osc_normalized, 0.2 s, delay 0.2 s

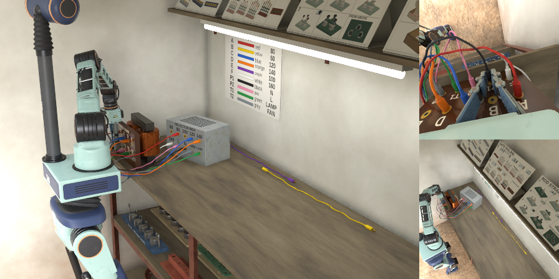R 300 562 70, 7 -1 -100, 1 100 -1, 12. Base. Camera -510 -1988 966, 43 84 -31, 89 -46 -1

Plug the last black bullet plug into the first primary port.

[0.057, 0.002, 0.000, 0.000, 0.000, 0.000, 1.00, 0.000, 0.000, 0.000]
